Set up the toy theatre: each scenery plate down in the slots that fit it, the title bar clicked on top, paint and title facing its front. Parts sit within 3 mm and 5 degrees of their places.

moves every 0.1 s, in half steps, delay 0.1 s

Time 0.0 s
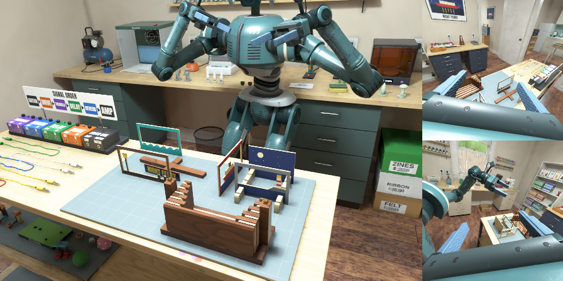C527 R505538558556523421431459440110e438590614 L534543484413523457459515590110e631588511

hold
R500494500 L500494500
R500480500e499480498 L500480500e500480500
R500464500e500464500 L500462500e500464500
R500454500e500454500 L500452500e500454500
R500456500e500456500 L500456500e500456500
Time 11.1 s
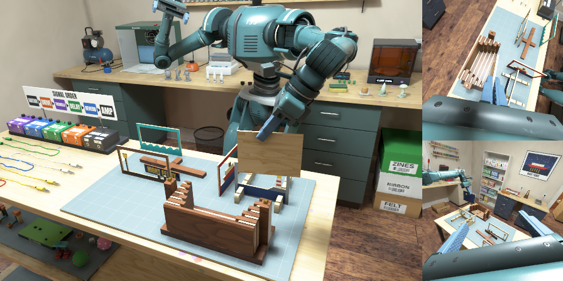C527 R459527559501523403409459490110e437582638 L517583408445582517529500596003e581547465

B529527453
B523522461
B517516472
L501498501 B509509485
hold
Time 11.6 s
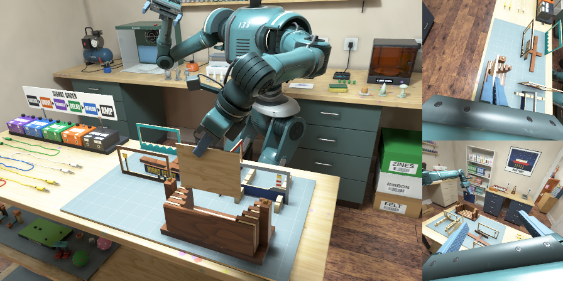C527 R450527555485523404409459505110e441582636 L482583396449582526544500590003e555547442

hold
hold
R500500500
hold
hold
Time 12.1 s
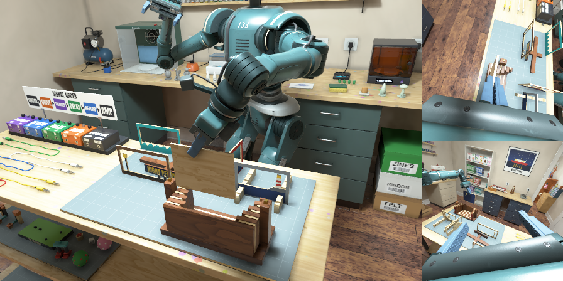C527 R450527555485523404409459505110e441582637 L482583396448582526544500590003e555547442

hold
L501510501
L504524501500498503500
L504546501
L504562501
L501558501
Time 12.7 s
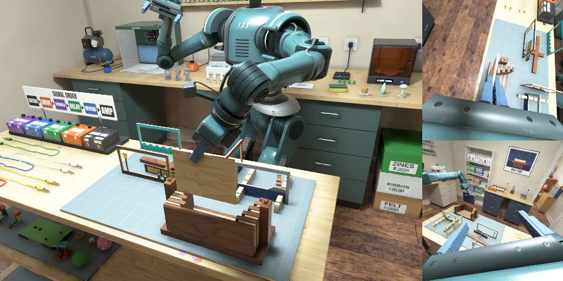C527 R450527555485523404409459505110e441582637 L483590397447581525544500590003e558550442

L500540500
L500526500
L500524500
L500528500
L500534500
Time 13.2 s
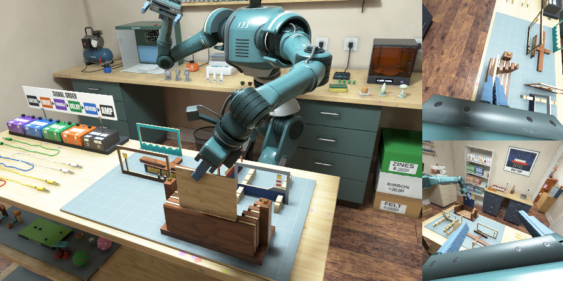C527 R450527555485523404409459505110e441582637 L483599397447581525544500590003e558554442

L500548500
L500558500
L500560500
L499558499
L499546499
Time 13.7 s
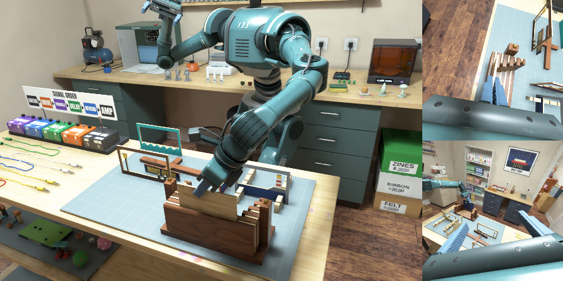C527 R450527555485523404409459505110e441582637 L483613397447581525543500590003e556559442

L500532500
L500518500
L500512500
hold
hold
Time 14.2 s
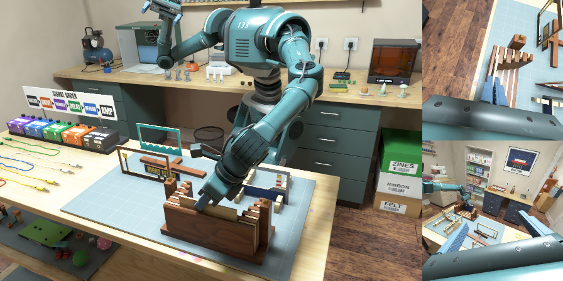C527 R450527555485523404409459505110e441582637 L483619397447581525544501590003e555561443

hold
L499500499501500501510
hold
hold
L501498501
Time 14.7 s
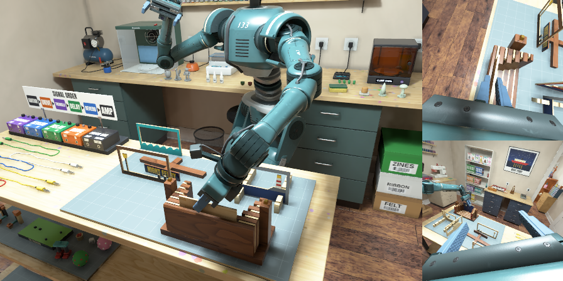C527 R450527555485523404409459505110e441582637 L482619396447581526543500590013e554562443

hold
hold
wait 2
L501490499
L504478498
L510460495
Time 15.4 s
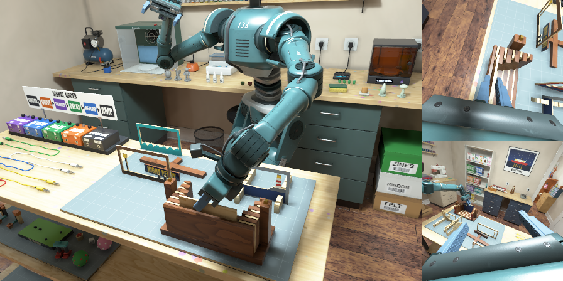C527 R450527555485523404409459505110e441582637 L483618396447581526543500590013e556561443

L514450496
L522452506
L531464522500500500513
L549484544
L563500565
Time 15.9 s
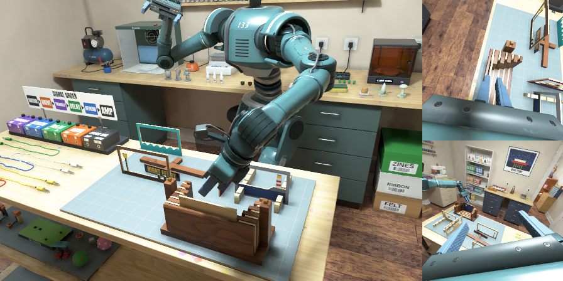C527 R450527555485523404409459505110e441582637 L488607399447581525543501590019e570556442

L572508578501502499500
L572508584
L572508584
L575510584
L575510584501500499500e589474545
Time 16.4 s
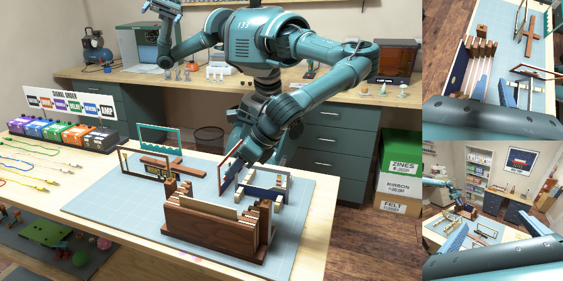C527 R450527555485523404409459505110e441582637 L507609419447581525544500590026e598549450

L572510581e579476550
L563508573500502500500e569484549
L554508559e555484544
L534506536e530488527
L515504516
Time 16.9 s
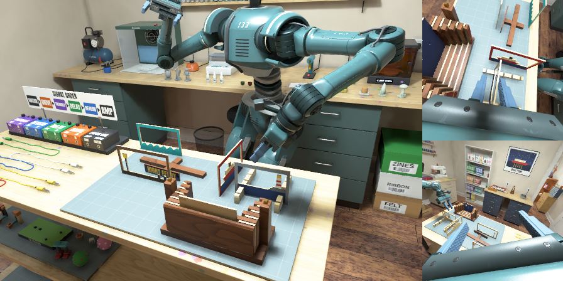C527 R450527555485523404409459505110e441582637 L524611438448582525544501590026e614545461

L503502506
hold
hold
hold
hold
L492512503
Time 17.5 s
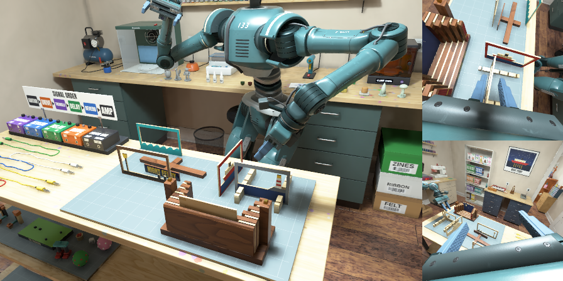C527 R450527555485523404409459505110e441582637 L525612439448582526544500590026e615544462

L486526506
L485540508
L489546506499498499500
L493544505
L497536503
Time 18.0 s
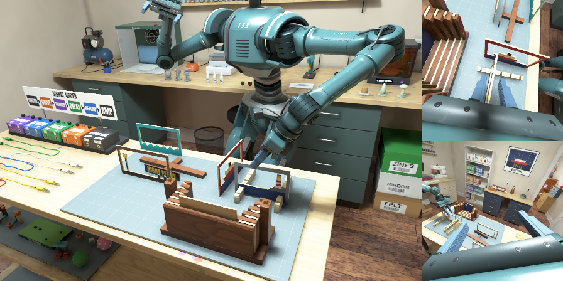C527 R450527555485523404409459505110e441582637 L522621440448582525544500590026e611545458

L500522500
L500510500
hold
hold
hold
L500500500500500500474
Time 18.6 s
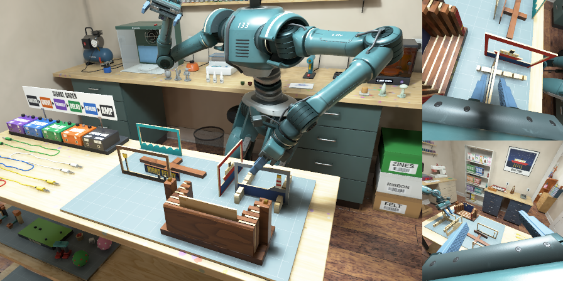C527 R450527555485523404409459505110e441582637 L522624440448582525544500590026e610546458

hold
hold
hold
hold
hold
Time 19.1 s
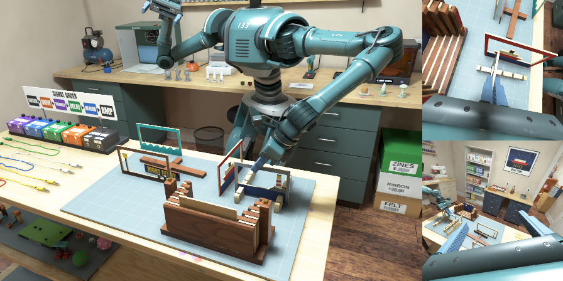C527 R450527555485523404409459505110e441582637 L522624440448582525544500590003e610546458

L500492500
L500478500
L499452499
L499426499
L495408493500492500500
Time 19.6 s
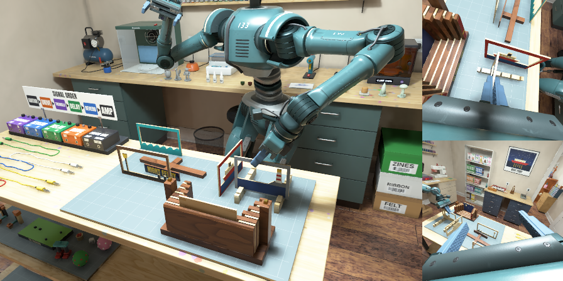C527 R450527555485523404409459505110e441582637 L522615440448582524544501590003e612544460

L488400484501480501500e518498516
L476398467501466501500
L463400451500450500500
L457418443501440499500
L454440440500434500500
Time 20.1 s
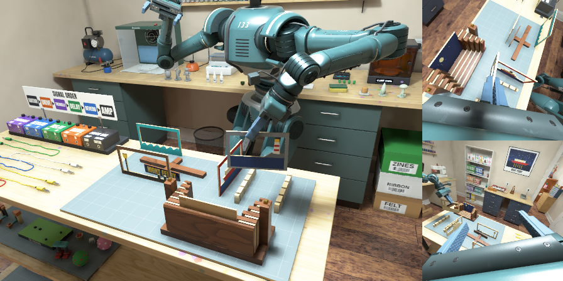C527 R450527555485523404409459505110e441582637 L515590431443582506510500599003e613543461

L454466440500434500500
L456484439499432501500
L459496438500432500500
L460500440500434500500
L460500440499434501500
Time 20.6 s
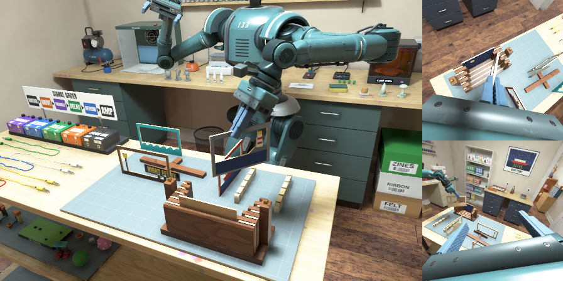C527 R450527555485523404409459505110e441582637 L504585415450582474453500588003e602546452

L462500441499432501500
L463500442500432500500
L463500442500434500500
L464500444499434499500e401524470
L469500451499434499500e401518478
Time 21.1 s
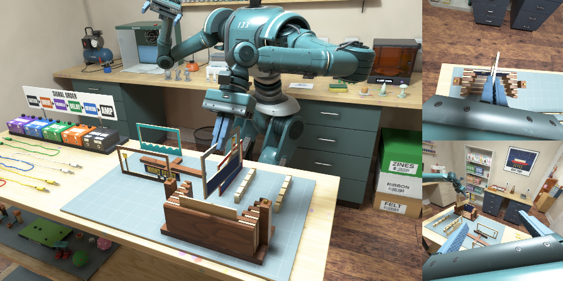C527 R450527555485523404409459505110e441582637 L494586400473583450412499547003e581554444

L478498461497434500500
L489500477500434500500
L499500489500434500500
L506500497499434499500
L510500501499434499500
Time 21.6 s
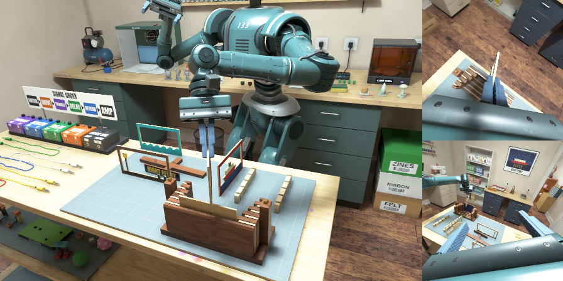C527 R450527555485523404409459505110e441582637 L491585394506583444401500489003e559557442

L510500504500434500500
L509500505500434500500e437486508
L507500504500434500500e438468509
L507498504499436499500e441464512
L507498507499436499500e440470513
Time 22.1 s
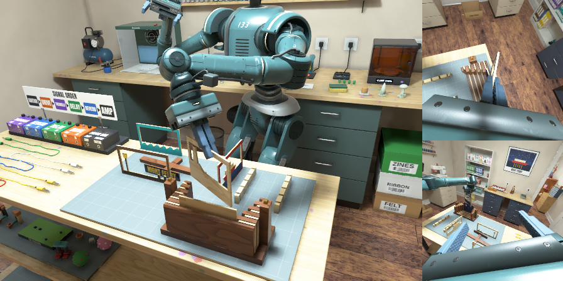C527 R450527555485523404409459505110e441582637 L493586395537582457424500435003e543552444

L506498508499440501500e440478519
L505498507499450501500e447484517
L502502504500466500500e461490516
L501504501500484500500
L500504500500494500500
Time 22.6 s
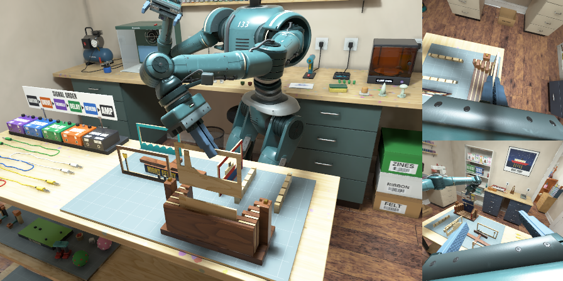C527 R450527555485523404409459505110e441582637 L494586397551582474454500411003e531548448

L500504500
L500502500
hold
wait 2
L501512501
L504524501
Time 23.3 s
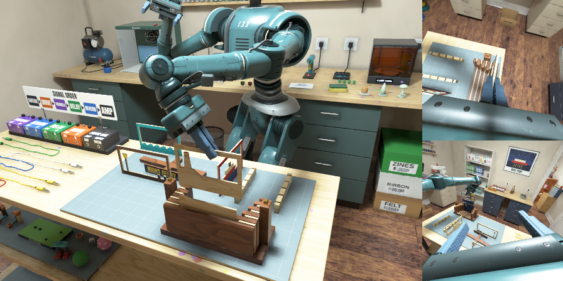C527 R450527555485523404409459505110e441582637 L494586397551582475455500411003e531549448

L506536503500500503500
L504542501
L501540501
L500532500
L500526500
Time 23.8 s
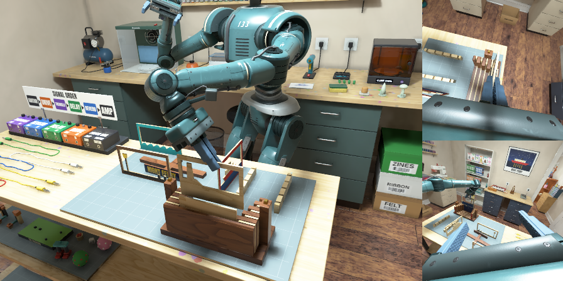C527 R450527555485523404409459505110e441582637 L495596397550583475455500411003e534553447

L500524500
L500528500
L499534501
L497548500
L500558500
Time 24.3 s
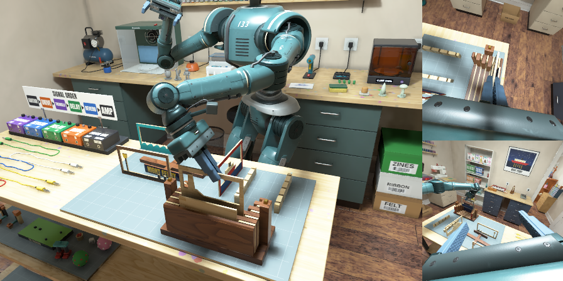C527 R450527555485523404409459505110e441582637 L495604397550583475455500411003e533557448

L500562500
L500558500
L500546500
L499532501
L499520501
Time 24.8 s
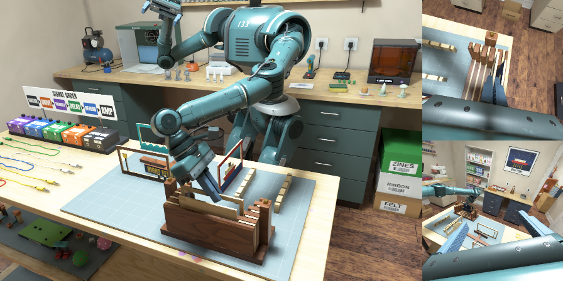C527 R450527555485523404409459505110e441582637 L495617397550583475455500410003e532562449

L500512500
hold
hold
hold
L500502500500500500510
L500500500
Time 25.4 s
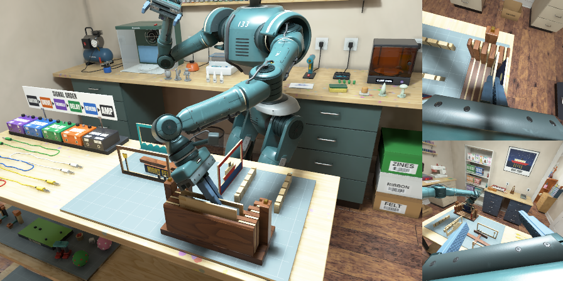C527 R450527555485523404409459505110e441582637 L495620397550583475455500411003e531563450

hold
hold
hold
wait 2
L499490501
L496478502
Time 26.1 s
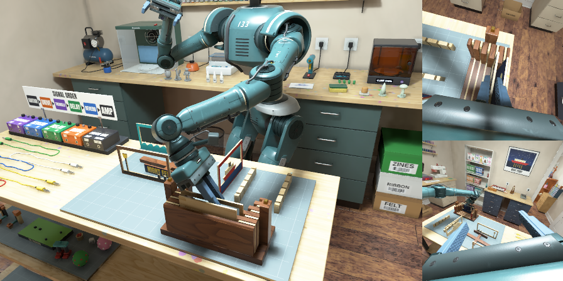C527 R450527555485523404409459505110e441582637 L495619397550583475455500411013e531563450

L492460503
L489448506
L491450516501508501500
L496464526503520500513
L505482539501534499500
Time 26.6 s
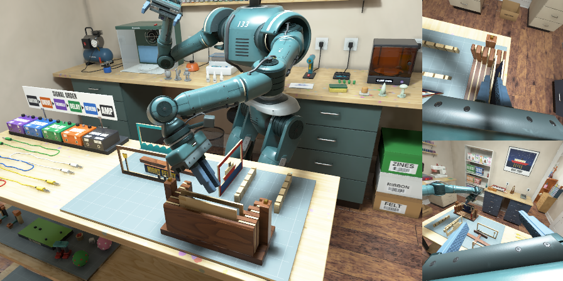C527 R450527555485523404409459505110e441582637 L493608401548583472449500414015e535559447

L511498553500544500500
L515506564501554501500
L515508573503560500500
L515508578503562500500
L514508580503562500500
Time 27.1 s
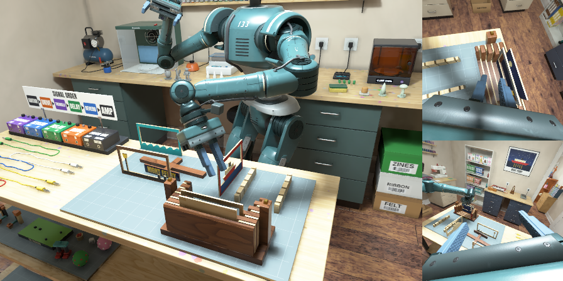C527 R450527555485523404409459505110e441582637 L497608417529583453415500447026e556559442

L514508580503564500500
L513508581503564500500
L513506581503564500500
L513506581503564500500
L511506583503564500500
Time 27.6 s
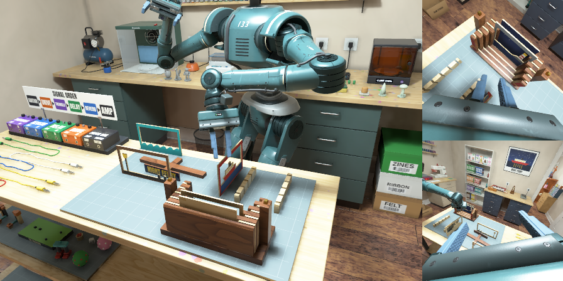C527 R450527555485523404409459505110e441582637 L500610438498584446400500503026e571557442

L513508584504564498500
L511508577504556498500
L511506566503548500500
L507504544500532500500
L504502522500516500500
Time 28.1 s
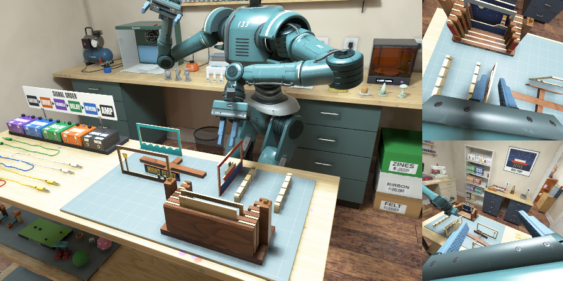C527 R450527555485523404409459505110e441582637 L503611456475585453412500547026e581556444

L500502506
hold
L500502500
hold
L500500500500502500500
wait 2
